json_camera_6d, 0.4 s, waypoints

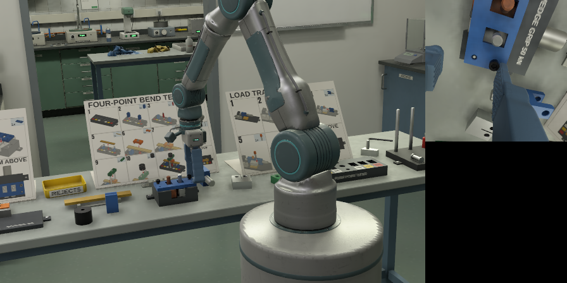R -61 99 1729, 4 96 28, -29 -26 92, 66. Base. Camera 637, -4 -96 -28
{"arm": {"position": [-0.061, 0.099, 1.729], "rotation": [-0.957, 0.115, -0.268, -0.289, -0.258, 0.922], "gripper": 0.066}, "base": [0.000, 0.000, 0.000]}

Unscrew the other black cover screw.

{"arm": {"position": [-0.094, 0.101, 1.724], "rotation": [-0.956, 0.121, -0.267, -0.290, -0.249, 0.924], "gripper": 0.066}, "base": [0.000, 0.000, -0.001]}
